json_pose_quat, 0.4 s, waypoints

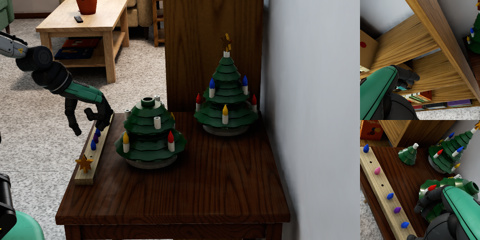R 356 -401 79, 2 0 -100, 98 17 2, 38, tips 15 20 124, 24 73 125, 6 73 125, -10 40 66, -22 39 59. L 490 -85 323, 0 0 -100, -100 0 0, 96, tips 15 12 123, 21 -106 124, 4 -106 125, -13 -107 122, -28 -104 102. Camera 169 -1526 605, 31 85 -42, 93 -36 -3
{"right": {"position": [0.356, -0.401, 0.079], "rotation": [0.006, 0.643, 0.766, 0.005], "gripper": 0.038, "thumb": [0.015, 0.020, 0.124], "index": [0.024, 0.073, 0.125], "middle": [0.006, 0.073, 0.125], "ring": [-0.010, 0.040, 0.066], "little": [-0.022, 0.039, 0.059]}, "left": {"position": [0.490, -0.085, 0.323], "rotation": [0.000, 0.707, -0.707, -0.001], "gripper": 0.096, "thumb": [0.015, 0.012, 0.123], "index": [0.021, -0.106, 0.124], "middle": [0.004, -0.106, 0.125], "ring": [-0.013, -0.107, 0.122], "little": [-0.028, -0.104, 0.102]}}

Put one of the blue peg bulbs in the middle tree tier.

{"right": {"position": [0.356, -0.400, 0.077], "rotation": [0.006, 0.642, 0.766, 0.005], "gripper": 0.036, "thumb": [0.015, 0.022, 0.124], "index": [0.024, 0.071, 0.125], "middle": [0.006, 0.071, 0.125], "little": [-0.021, 0.039, 0.059]}, "left": {"position": [0.490, -0.084, 0.323]}}
